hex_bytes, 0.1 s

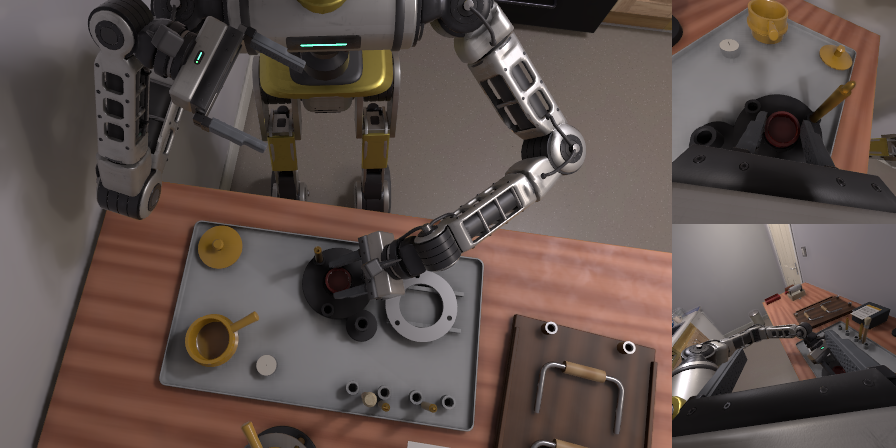R -80 588 338, 89 29 -35, -40 11 -91, 110. L 1 931 170, -76 64 -12, -16 0 99, 47. Base. Camera 979, -1 96 28, 100 1 0

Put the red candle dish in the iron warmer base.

8008008008008008000007EA80680F80080080096C800800800
